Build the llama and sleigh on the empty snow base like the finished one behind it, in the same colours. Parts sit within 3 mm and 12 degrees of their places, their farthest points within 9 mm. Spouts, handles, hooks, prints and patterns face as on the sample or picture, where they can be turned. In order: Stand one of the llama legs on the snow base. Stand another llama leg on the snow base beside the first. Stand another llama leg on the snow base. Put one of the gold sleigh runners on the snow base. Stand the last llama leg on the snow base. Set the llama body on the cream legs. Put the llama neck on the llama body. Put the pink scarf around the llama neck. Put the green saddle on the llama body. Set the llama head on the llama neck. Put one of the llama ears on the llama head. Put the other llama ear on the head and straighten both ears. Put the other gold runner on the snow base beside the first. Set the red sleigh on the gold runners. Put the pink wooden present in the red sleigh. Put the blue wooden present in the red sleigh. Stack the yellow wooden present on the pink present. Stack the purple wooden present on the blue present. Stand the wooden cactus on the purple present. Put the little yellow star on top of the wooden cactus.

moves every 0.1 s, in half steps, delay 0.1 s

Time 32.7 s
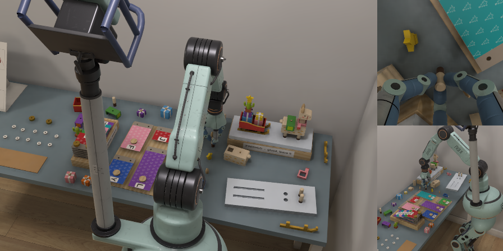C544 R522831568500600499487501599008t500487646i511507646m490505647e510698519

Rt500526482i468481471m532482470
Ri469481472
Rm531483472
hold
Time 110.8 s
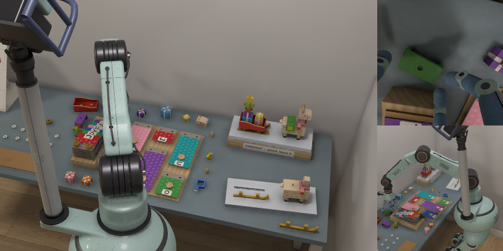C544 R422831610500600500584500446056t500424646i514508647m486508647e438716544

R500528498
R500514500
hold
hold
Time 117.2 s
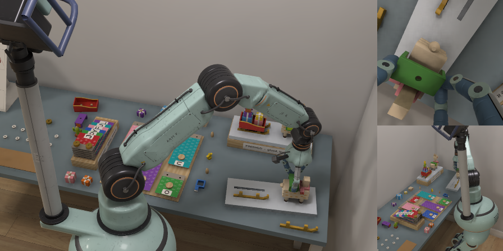C544 R590814508500600501513499599038t500435645i506505646m494505645e520703490

R500510500
R500510500
R500510500
R500510500
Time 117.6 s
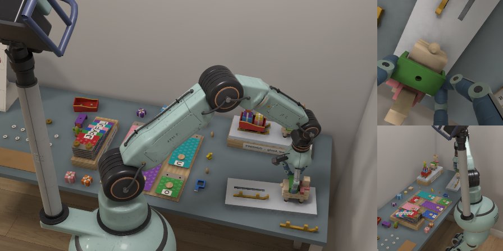C544 R590816508500600501513499599038t500435645i506505646m494505645e521704490

R500510500
R500510500
R500510500
R500508502
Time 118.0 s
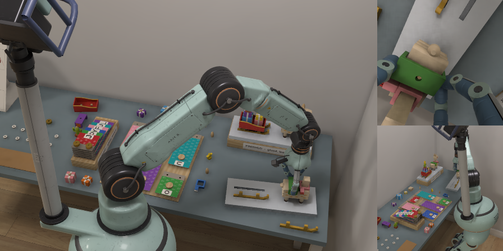C544 R590818508500600501513499599038t500435645i506505646m494505645e522705491

R498506501
R498506501
R500506500
R500510500
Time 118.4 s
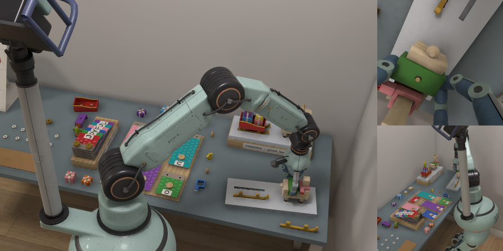C544 R590819508500600501513499599038t500435645i506505646m494505645e522705491

R500500500
hold
hold
hold
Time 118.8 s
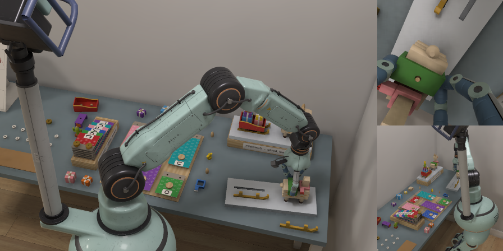C544 R590819508500600501513499599038t500435645i506505646m494505645e522705491

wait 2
Rt500508501i499495497m499497498
Rt500491499i504502500m496502500
Rt500489498i504502500m496502500
Rt500487497i504502500m496502500
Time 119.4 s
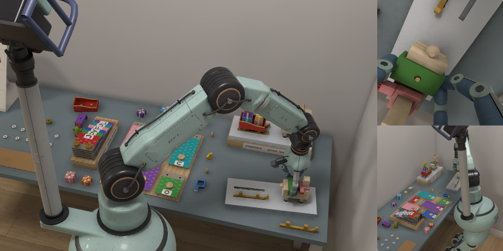C544 R590819508500600501513499599043t500431645i507506646m492506645e522705491

Rt500492498i504502500m496502500
Rt500499501i504502500m495502500
Rt500506503i506502500m494503501
Rt500508504i505502501m496502502
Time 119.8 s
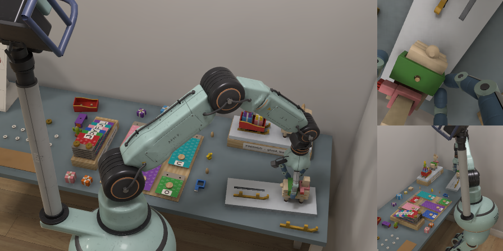C544 R590819508500600501513499599056t500423644i512508646m486509645e522705491

Ri504501501
Rt500504501
hold
hold
R500480500
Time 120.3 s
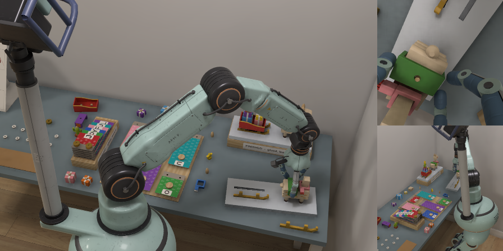C544 R590819508500600501513499599056t500430647i516509646m484510647e522705491

R495460505
R477448525500490500500
R457450549500480500500
R439460574500470500500
